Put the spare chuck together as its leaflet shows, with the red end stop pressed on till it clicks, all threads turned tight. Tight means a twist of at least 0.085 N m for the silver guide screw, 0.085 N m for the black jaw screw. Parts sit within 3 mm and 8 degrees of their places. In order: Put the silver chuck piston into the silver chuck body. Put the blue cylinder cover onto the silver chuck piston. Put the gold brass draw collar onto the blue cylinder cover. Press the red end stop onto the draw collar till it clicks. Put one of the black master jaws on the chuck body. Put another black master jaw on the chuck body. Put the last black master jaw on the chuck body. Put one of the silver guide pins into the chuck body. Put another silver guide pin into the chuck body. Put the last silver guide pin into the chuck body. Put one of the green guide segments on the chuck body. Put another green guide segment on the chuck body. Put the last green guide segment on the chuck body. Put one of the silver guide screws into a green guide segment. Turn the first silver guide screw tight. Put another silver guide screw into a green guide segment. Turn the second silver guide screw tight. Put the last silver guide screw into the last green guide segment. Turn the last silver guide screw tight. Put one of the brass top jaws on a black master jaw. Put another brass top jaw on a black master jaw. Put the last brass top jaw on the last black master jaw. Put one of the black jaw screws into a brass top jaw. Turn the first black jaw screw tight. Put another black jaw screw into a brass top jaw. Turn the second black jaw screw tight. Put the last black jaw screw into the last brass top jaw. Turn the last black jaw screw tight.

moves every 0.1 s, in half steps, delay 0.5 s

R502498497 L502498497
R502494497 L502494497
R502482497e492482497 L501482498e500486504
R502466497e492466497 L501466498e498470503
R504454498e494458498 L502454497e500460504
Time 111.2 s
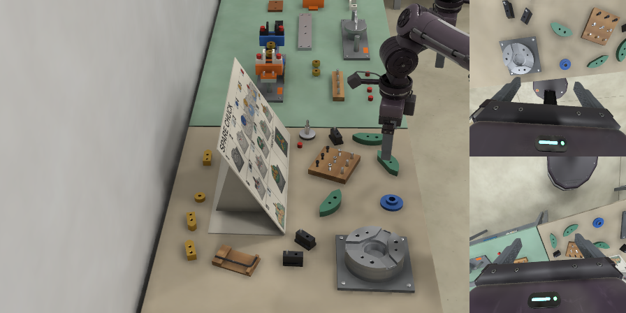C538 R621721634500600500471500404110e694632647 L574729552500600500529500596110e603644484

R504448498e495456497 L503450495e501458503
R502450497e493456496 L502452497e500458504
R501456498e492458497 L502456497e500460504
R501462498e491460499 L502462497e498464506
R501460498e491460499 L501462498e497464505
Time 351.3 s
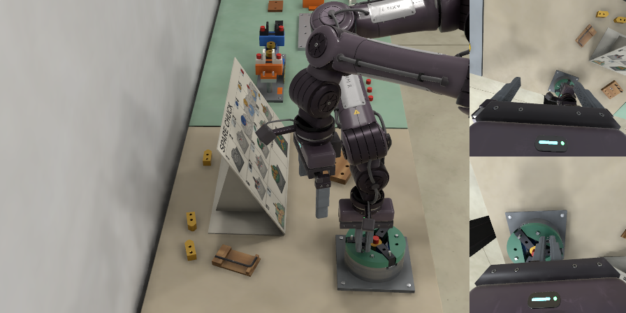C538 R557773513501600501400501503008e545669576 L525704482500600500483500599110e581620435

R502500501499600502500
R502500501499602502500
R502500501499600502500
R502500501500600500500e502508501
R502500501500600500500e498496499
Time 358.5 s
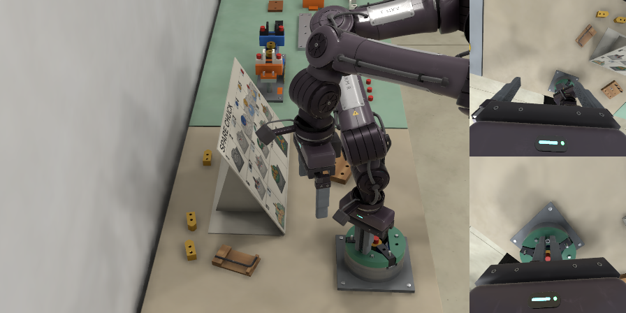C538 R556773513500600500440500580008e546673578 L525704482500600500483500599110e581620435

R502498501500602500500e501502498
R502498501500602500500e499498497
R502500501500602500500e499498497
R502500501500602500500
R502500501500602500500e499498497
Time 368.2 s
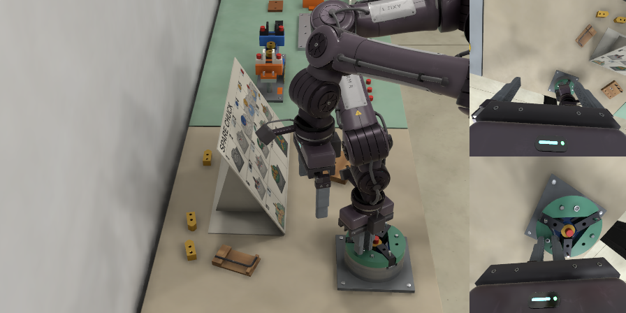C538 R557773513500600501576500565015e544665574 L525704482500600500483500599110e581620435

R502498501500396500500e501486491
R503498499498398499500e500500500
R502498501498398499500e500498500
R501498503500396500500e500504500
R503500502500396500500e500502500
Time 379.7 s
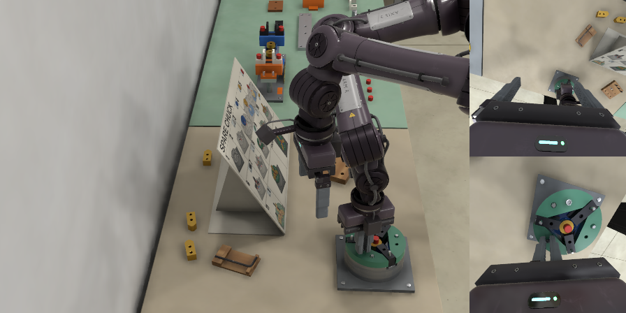C538 R557773513500600500599500516008e547677580 L525704482500600500483500599110e581620435

R502500501500560500507
R502500501500524500500
hold
hold
R503496499
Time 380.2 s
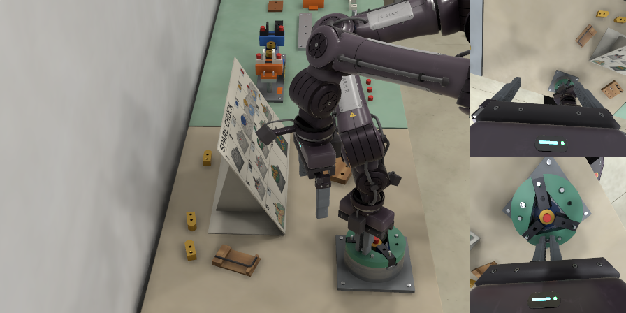C538 R557773513500600500567500426008e547677580 L525704482500600500483500599110e581620435

R503494499500492500500e498490496
R502496501500454500500e495482492
R502498501500416500500
R503498499500400500500e493474488
R502498501499396502500
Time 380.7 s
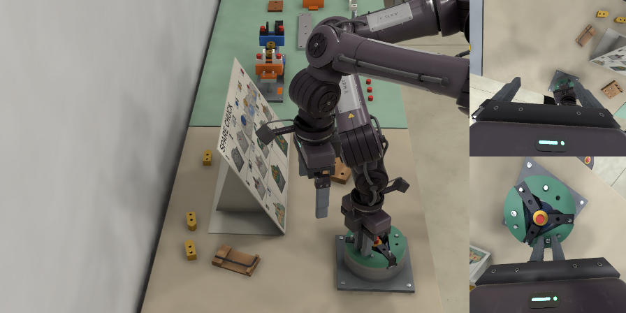C538 R556773513500600500551500414015e547679581 L525704482500600500483500599110e581620435

R502498501500396500500e493468488
R503498502500396500500
R502498501500396500500
R502500501500396500500e496468483
R502500501500396500500
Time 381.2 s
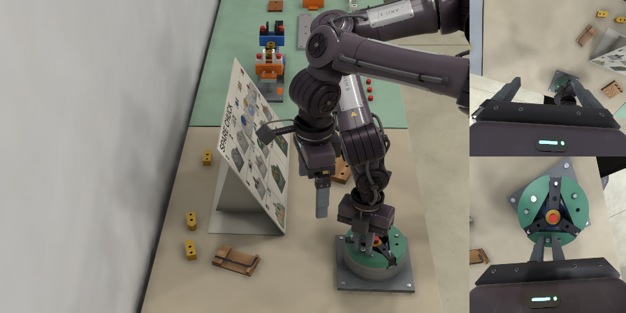C538 R556773513500600500596500472015e546673578 L525704482500600500483500599110e581620435

R503498499500396500500
R503498499500396500500e500466478
R502498501500396500500
R502498501500396500500
R503498502500396500500e501484487
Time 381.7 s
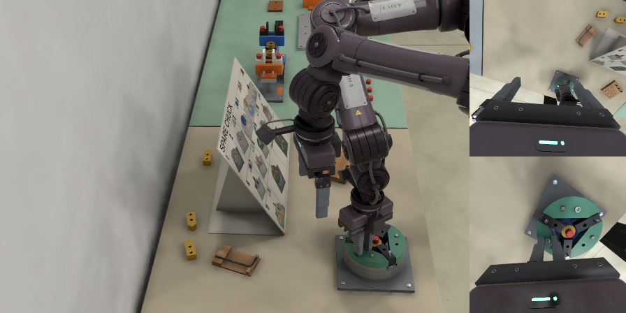C538 R556773513500600500581500558015e544666575 L525704482500600500483500599110e581620435

R502498501500396500500e500494496
R502500501498396499500e500500500
R502500501498396499500e500500500
R502498501500396500500e500496496
R503498502500396500500e500504500
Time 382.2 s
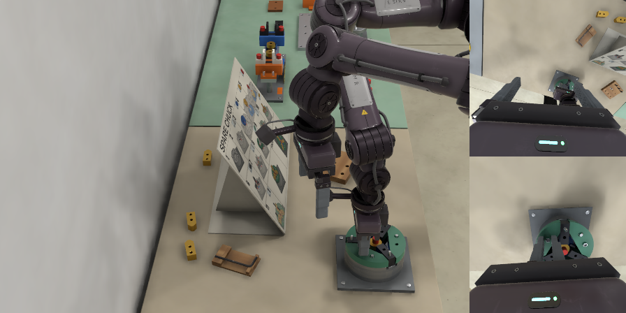C538 R556773513500600501494499600015e544657569 L525704482500600500483500599110e581620435

R502498501500396500500e500502500
R502500501500396500500e499498502
R502500501498396499500e500500500
R502500501500398500500e499496502
R502498501500398500500e500504500
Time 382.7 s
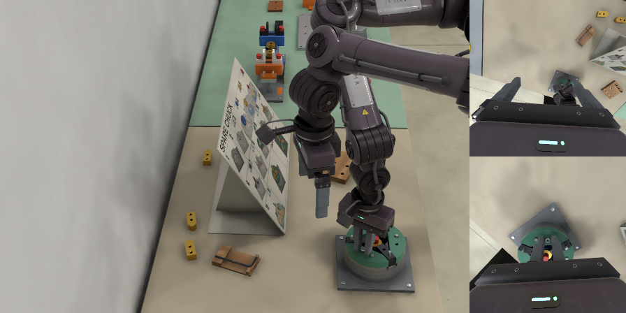C538 R556773513500600501413500548015e545655568 L525704482500600500483500599110e581620435

R502498501500396500500e500500500
R503500502500402500500e500500500
R502500501500440500500
R502502501500480500485
hold
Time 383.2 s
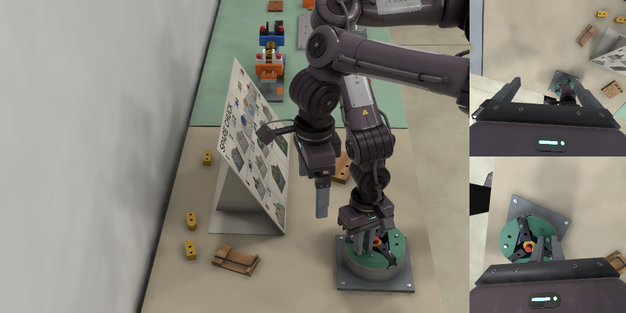C538 R556773513500600500417500444015e545655568 L525704482500600500483500599110e581620435

R502500501500498500500
hold
hold
hold
hold
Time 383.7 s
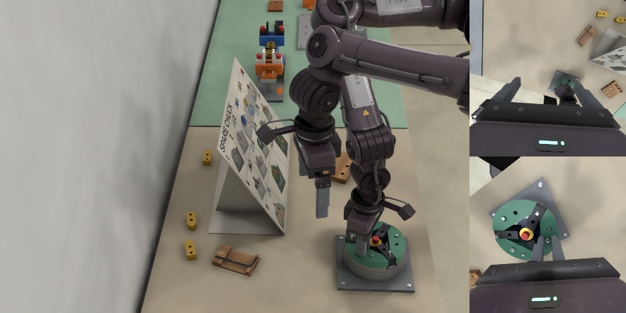C538 R557773513500600501452500412011e545655567 L525704482500600500483500599110e582620435

R502500501500544500500
R502500501500590500500
R502500501499604502500
R502500501499604502500
R502500501500604500500
R502500501500604500500
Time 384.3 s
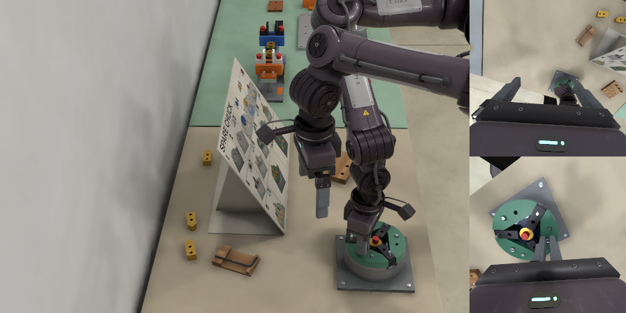C538 R557773513500600501441501419008e544656568 L525704482500600500483500599110e582620435

R502500501500604500500
R502500501500604500500
R502500501500604500500
R502500501499604502500
R502500501499604502500
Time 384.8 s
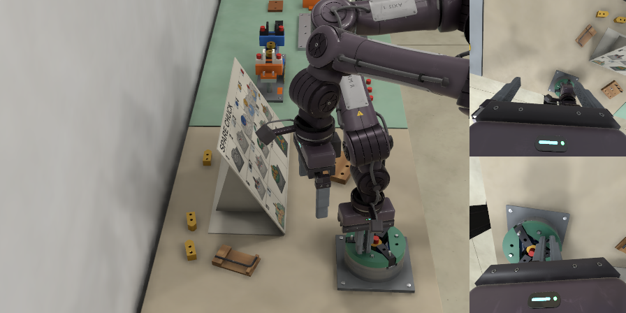C538 R556773513500600500400500496008e544664573 L525704482500600500483500599110e582620435

R502500501500604500500
R502500501500604500500e506518506
R502500501500604500500e501500498
R502500501500604500500
R502500501500604500500e499498497
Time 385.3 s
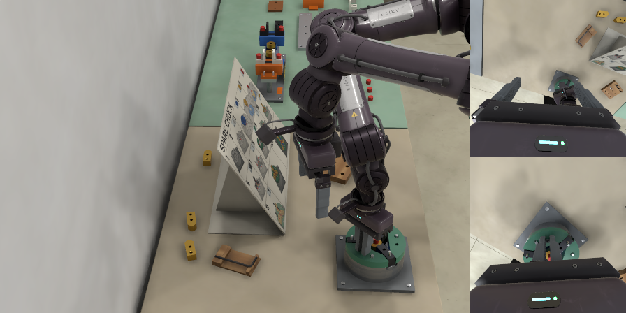C538 R556773513500600500443500583008e546673578 L525704482500600500483500599110e582620435

R502500501500604500500
R502500501500604500500e499498497
R502500501500604500500e499498497
R502500501500604500500e498492496
R502500501500604500500
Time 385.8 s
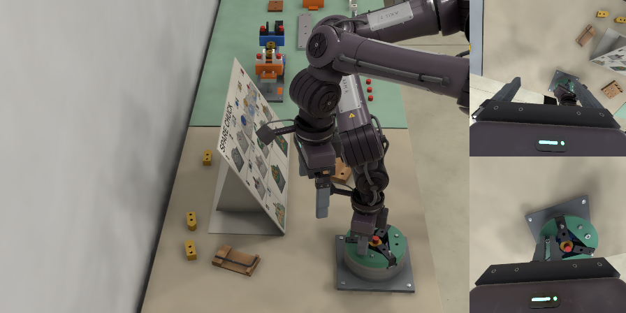C538 R556773513500600500549500587008e547677580 L525704482500600500483500599110e581620435

R502500501500604500500e501504498
R502500501500604500500e499498497
R502500501500604500500e499498497
R502500501500604500500e500500500
R502500501500598500510
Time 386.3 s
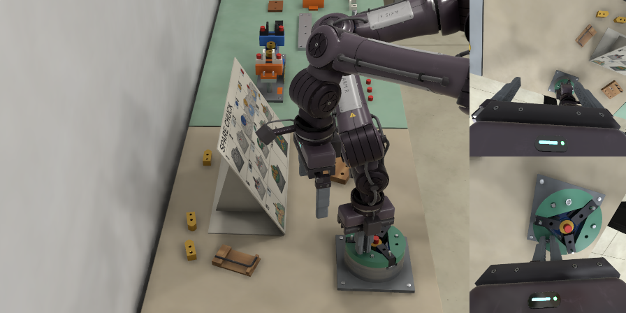C538 R557773513500600500600500505008e547678580 L525704482500600500483500599110e581620435

R502500501500562500507
R502500501500522500500
hold
R503500499500500500500
R503496499
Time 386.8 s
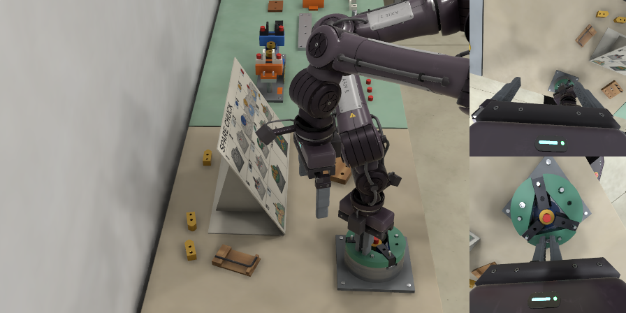C538 R557773513500600500559500419008e547678580 L525704482500600500483500599110e581620435

R502492501500494500500
R502494501500458500500
R503498502500418500500e494478491
R503498499500402500500
R503498499500402500500e493472488
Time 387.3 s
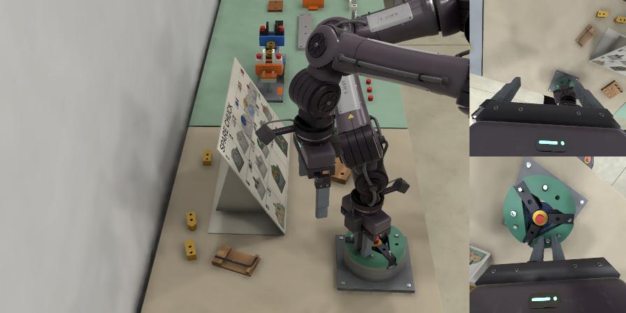C538 R556774513500600500551500414015e547679581 L525704482500600500483500599110e581620435

R502498501500402500500
R502498501500400500500e494470487
R502498501498400499500
R502498501498400499500
R502498501500400500500e496468483
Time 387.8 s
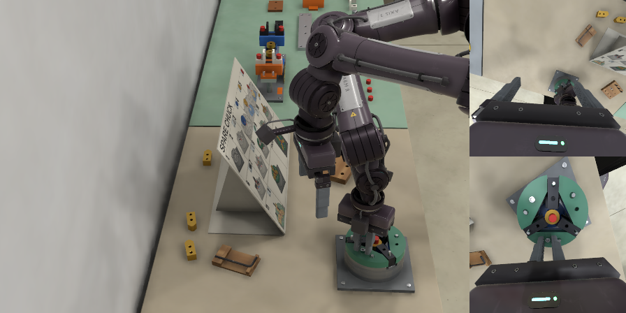C538 R557773513500600501591500459015e546675579 L525704482500600500483500599110e581620435

R502500501499400502500
R503500499499402502500
R503498502500402500500e501470477
R502498501500400500500
R502498501500400500500
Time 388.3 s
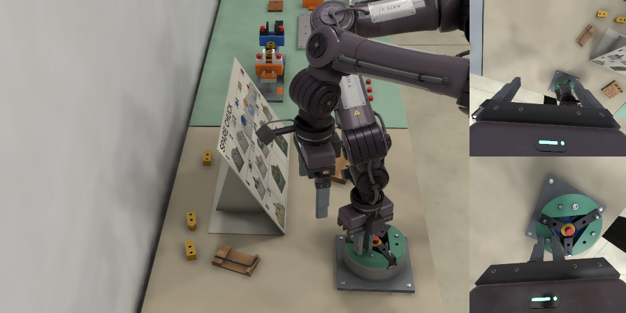C538 R556773513501600500580499559015e544665575 L525704482500600500483500599110e581620435

R502498501500402500500
R502498501500402500500e501486491
R502498501500400500500e500506500
R502500501500400500500e500504500
R502500501500402500500e499500502
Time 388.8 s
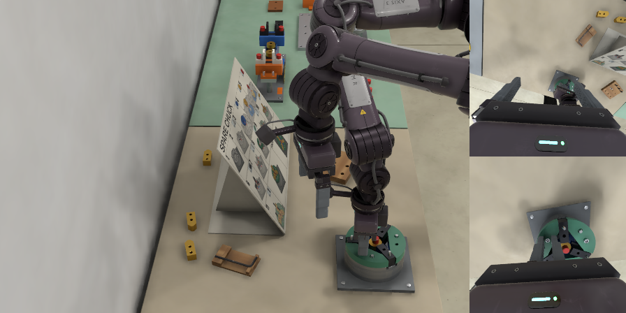C538 R557773513500600500497500600015e544657569 L525704482500600500483500599110e581620435

R502498501500402500500e498506506
R502498501500400500500
R503500502500406500500e500504500
R502500501498444499500
R502504501498482499500
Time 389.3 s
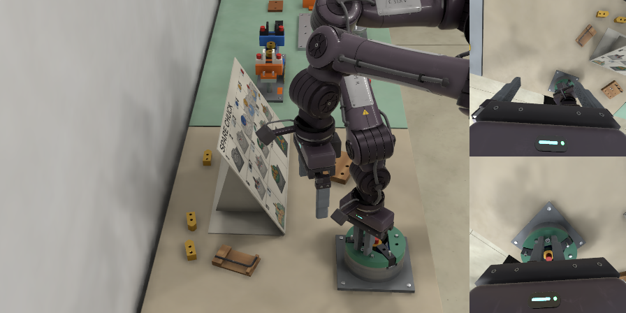C538 R557773513500600501416500555015e545656568 L525704482500600500483500599110e581620435

R502502501
R503500502500500500485
hold
R502500501500498500500
hold
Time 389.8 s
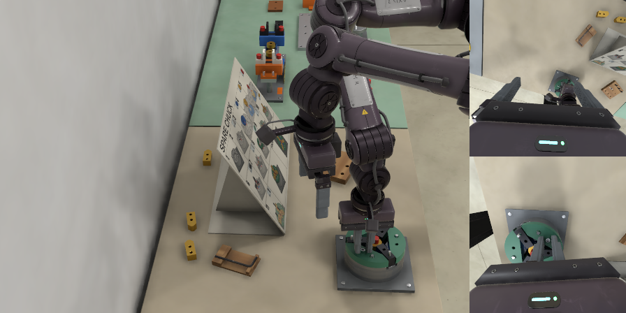C538 R556773513500600500400500494015e544656568 L525704482500600500483500599110e581620435

hold
hold
hold
hold
R502498501502546501500
R502498501502592501500
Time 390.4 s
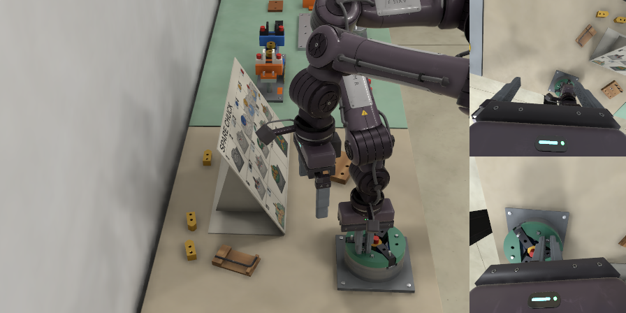C538 R556773513501600500400501493008e544656568 L525704482500600500483500599110e581620435

R502498501499606502500
R502498501499606502500
R502498501500606500500
R502498501500608500500
R502498501500608500500
R502498501500606500500
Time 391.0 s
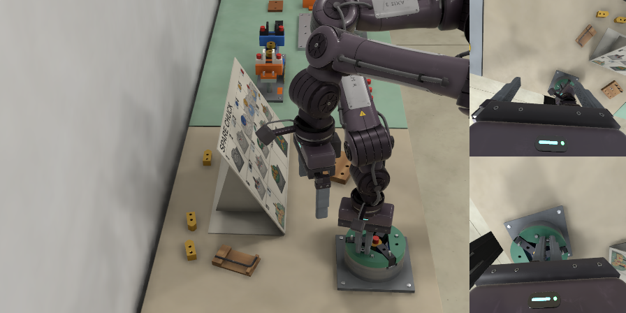C538 R557773513500600500412500547008e544662572 L525704482500600500483500599110e581620435

R502498501500608500500
R502498501500608500500e505524510
R502498501500608500500
R502500501502608501500e506522506
R503500499500608500500e501504498
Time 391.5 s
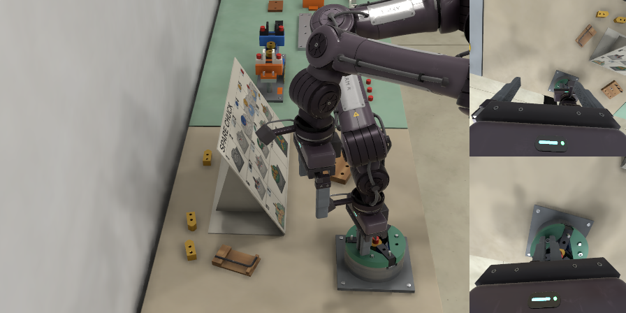C538 R557773513500600500484500599008e545670577 L525704482500600500483500599110e582620435

R503500499500602500500
R503500499500578500500e501504498
R502500501500550500500e497488493
R502500501500524500500
hold
